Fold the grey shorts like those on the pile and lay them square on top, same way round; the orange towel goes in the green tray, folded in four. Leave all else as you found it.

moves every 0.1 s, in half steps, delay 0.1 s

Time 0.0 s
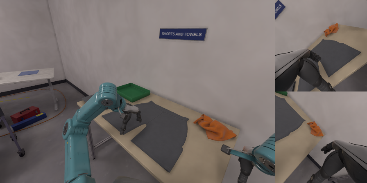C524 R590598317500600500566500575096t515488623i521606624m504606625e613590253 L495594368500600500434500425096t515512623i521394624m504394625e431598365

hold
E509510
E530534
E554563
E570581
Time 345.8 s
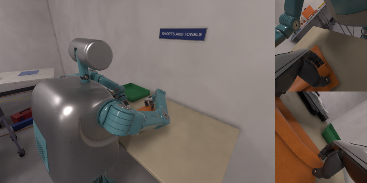C524 R530644488513597521434493574043t515518624i521576626m504576626e533602392 L481644449498600502433497575043t515482625i521424625m504424625e406576498

R482500519504500496500 L485500516
R481500520504500496500e492494512 L484500517
R482500519503500497500 L485500519
R482500519503500497500t500501500i500499500m500499500 L485500519
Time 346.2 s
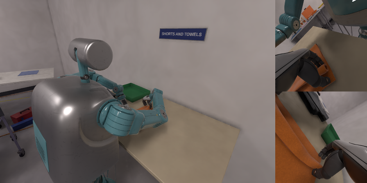C524 R526644493515596523433493574044t515517624i521576626m504577626e531602395 L478644453498600502433497575043t515482625i521424625m504424625e401576499

R481500520504502496500 L485502519
R481500520 L484502517
R482500519503500497500 L484500517
R484500517503500497500m500499500 L485500516
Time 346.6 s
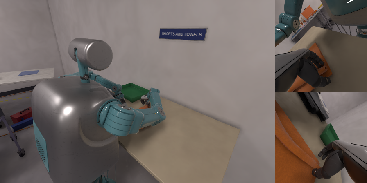C524 R522644497518595525434493574043t515518624i521576626m504576626e528601398 L475644457498600502433497575043t515482625i521424625m504424625e397576499

R484500517504500496500 L486500515
R484500517t500501500i500499500e493492510 L488500516
R486502515503500497500e497488509 L488502516
R488500513503500497500m500499500e496490507 L489502514
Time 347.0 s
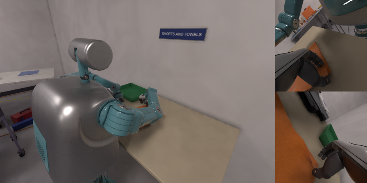C524 R519644501520594527433493574042t515518624i521575626m504575626e525600401 L472644460498600502433497575043t515482625i521424625m504424625e393576499

R488500510503500497500t500501500e496494504 L489500512
R490500510503500497500t500502500e496494504 L490500510
R493498507503500497500e500492503 L493498507
R495496506e503490503 L493494507
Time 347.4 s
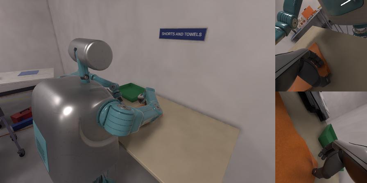C524 R517644503522593529433493574041t515518625i521575626m504574625e524598402 L469644463498600502433497575043t515482625i521424625m504424625e390576499

R496490504t501501500e504488504 L495488506
R497484503e504486504 L496484507
R499478504e506484503 L496480504
R499480501t500499500e509484503 L496480504
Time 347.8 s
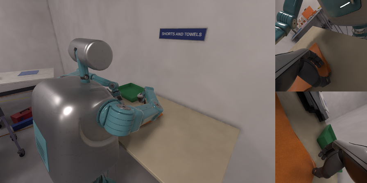C524 R516641504523593530433493574040t515520625i521575626m504574625e525595403 L468641464498600502433497575043t515482625i521424625m504424625e388575498

R499488501 L497488503
L500496500
hold
hold
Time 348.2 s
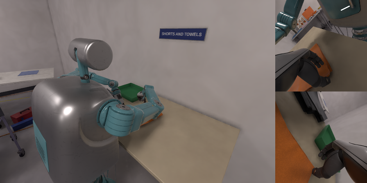C524 R515639505523593530433493574040t515519625i521575626m504574625e526593403 L468639465498600502433497575043t515482625i521424625m504424625e387574498

R501494490497506503500t500499500i500501500m500501500 L501496501500494500500t500501500i500499500m500499500
R504488481496512504500t500498500i500502500m500502500 L503492503500486500500t500502500i500498500m500498500
R506486476494516503500 L503490503500484500500
R506486473493516504500t500498500i500502500m500502500 L503490503500484497500t500502500i500498500e490488499
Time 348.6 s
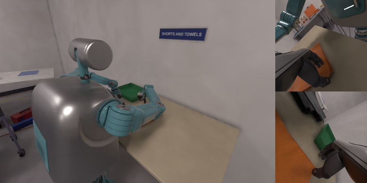C524 R516637502523594527438493578043t515518624i521576626m504575626e528593402 L468638465498600502429497570046t515483625i521423625m504422625e386573498

R505484472493516507500t500498500m500502500 L503490503500482497500m500499500
R503484470493518507500t500498500i500502500m500502500 L504488504499480499500t500502500i500498500m500498500
R502486466492520506500t500498500i500502500m500502500 L504490504500480500500
R502486463492520506500t500498500m500502500 L503490503500478500500t500502500i500498500m500498500
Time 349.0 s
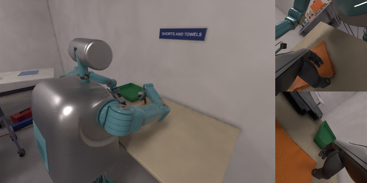C524 R517634495522596519449495586047t515516624i521578626m504578626e533593397 L469635466499600501420498560049t515485625i521421625m504421625e384571498

R500486462493520507500t500497500i500502500m500503500 L501490501499478499500t500502500
R500488462493520507500t500498500 L503492500499478499500t500503500i500498500m500498500
R499492460490520507500t500497500i500503500m500503500 L504494501500476497500
R497494456490522507500 L503496500499476499500i500498500m500498500
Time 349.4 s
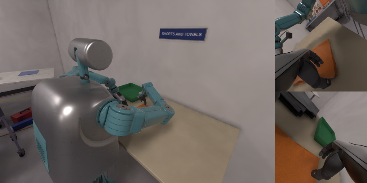C524 R517631487519598511463497593052t515514624i521580626m504581626e538593392 L469633466499600501411499545053t515487625i521419625m504419625e382570498

R494498451495526509500 L501498499500474500500
R493500446499530507500 L501500499500472500500
R490500438500534506500 L503502497500470500500
R484502433500536506500e519516463 L503502494500468500500
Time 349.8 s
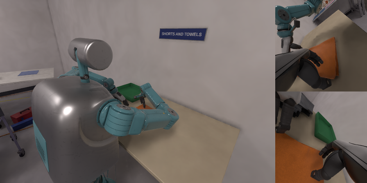C524 R515631475515599504483498599055t515512625i521582626m504582626e542596386 L470633466500600500404500526056t515488625i522418625m504417625e381571498

R479502426499536507500 L504500493500468500500e510504501
R478502421499534507500 L505500491500468500500e511504502
R476504420500534506500 L505500491500468500500
R475506419500536506500 L504500490500468500500t501501500
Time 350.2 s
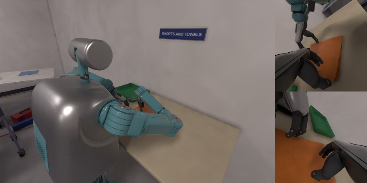C524 R511631459511599502510497600055t515512624i521582626m504582626e546600378 L471633464500600500400500503056t515488625i522418625m504417625e382572498

R475506422499536507500 L504502490501468499500
R476504426499534507500 L505502491501468499500
R477506431500534506500 L504502493500468500500
R477508440500534506500 L504502493500468500500i500499500m500499500
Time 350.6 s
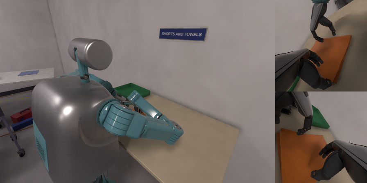C524 R506632442506600501535497593055t515512624i521582626m504582626e545606371 L472634463500600501402500479056t515489625i522418625m504417625e387575498

R479506450499534507500 L504502493500470500500
R482506458499532507500e483518509 L504502496500472500500e533508500
R485508469500530506500e503484520 L501502499500472500500
R488508481499528504500e522448532 L500504497500474500500
